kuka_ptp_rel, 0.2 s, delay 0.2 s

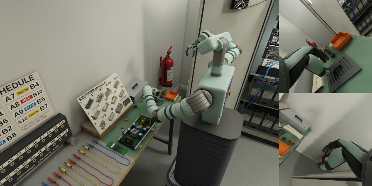R joints 133 134 -99 137 -121 102 -172, 297 -409 371, 0 0 -100, 98 -18 0, 39, tips 13 14 105, 20 64 106, 5 65 105. L joints 49 10 -41 71 96 -70 -31, 464 -105 63, 0 -28 -96, 1 96 -28, 27, tips 13 -20 104, 20 -59 106, 6 -59 105. Torso joints 322. Base. Camera -113 1045 995, 45 -69 -57, -85 -52 -4

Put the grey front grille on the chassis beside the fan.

R: PTP_REL {A1 -0.01, A2 0.03, A3 -0.02, A4 -0.05, A5 0.01, A6 -0.03, A7 -0.05}
L: PTP_REL {A1 -0.68, A2 -1.41, A3 -0.06, A4 -3.02, A5 -0.40, A6 1.20, A7 -3.10}
L: GRIP(26.8)
